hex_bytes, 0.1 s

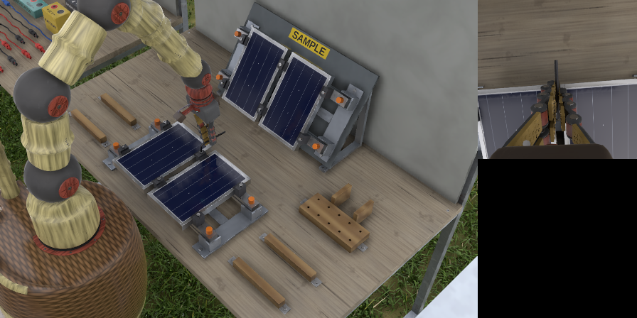R -86 1345 1351, 11 99 10, 65 1 -76, 3. Base. Camera 1475, 0 73 69, 100 0 0

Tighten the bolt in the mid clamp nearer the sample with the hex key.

7E58527FB7B07FBA42FFF800800800
